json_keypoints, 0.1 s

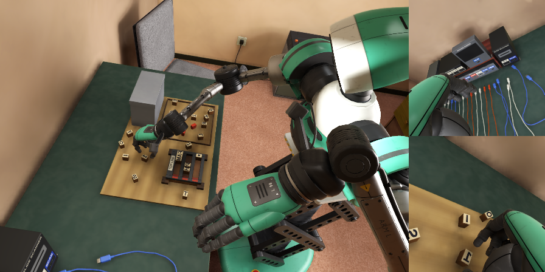R 567 -169 54, -1 0 -100, 82 -57 -1, 22, tips 15 21 124, 15 72 126, 7 44 74, -10 40 66, -22 39 59. L 439 302 449, 0 0 -100, -100 0 0, 96, tips 15 12 123, 21 -106 124, 4 -106 125, -13 -107 122, -28 -104 102. Base. Camera 583 499 902, -21 -64 -74, -98 18 12
{"right": {"points": [567.9, -169.3, 173.8, 549.6, -157.0, 54.0, 583.8, -180.5, 53.6], "thumb": [14.7, 21.5, 124.5], "index": [15.1, 72.2, 125.6], "middle": [6.5, 43.8, 73.8], "ring": [-9.6, 40.3, 65.8], "little": [-21.6, 39.0, 59.3]}, "left": {"points": [438.9, 301.7, 568.8, 380.6, 301.6, 448.9, 496.6, 301.8, 448.7], "thumb": [15.1, 12.0, 123.1], "index": [21.1, -105.7, 124.2], "middle": [4.0, -106.2, 125.3], "ring": [-12.5, -106.9, 121.6], "little": [-28.1, -104.4, 102.2]}, "base": [0.0, 0.0, 0.000]}

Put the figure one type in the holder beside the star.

{"right": {"points": [569.8, -170.4, 171.6, 553.0, -158.1, 51.6, 587.3, -181.9, 51.6], "thumb": [14.8, 21.4, 124.5], "index": [14.9, 72.1, 125.6], "middle": [6.5, 43.9, 74.1], "ring": [-9.7, 40.4, 65.7], "little": [-21.5, 39.2, 59.0]}, "left": {"points": [438.0, 301.4, 569.1, 379.8, 301.3, 449.2, 495.8, 301.5, 449.0]}, "base": [0.1, 0.0, 0.000]}
